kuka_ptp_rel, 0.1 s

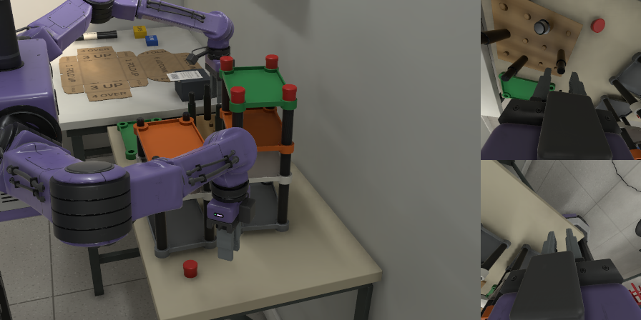R joints 142 72 32 127 71 90 -120, 400 -300 153, 0 0 -100, -64 -77 0, 22. L joints 118 47 44 72 -38 -88 44, 591 391 166, 0 0 -100, 8 -100 0, 38. Torso joints 708. Base. Camera 137 -1114 821, 29 83 -49, 95 -32 1

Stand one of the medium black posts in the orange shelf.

R: PTP_REL {A1 0.00, A2 -0.02, A3 -0.04, A4 -0.05, A5 0.04, A6 -0.04, A7 -0.04}
L: PTP_REL {A1 -0.03, A2 -0.06, A3 0.01, A4 -0.05, A5 0.03, A6 -0.02, A7 0.01}
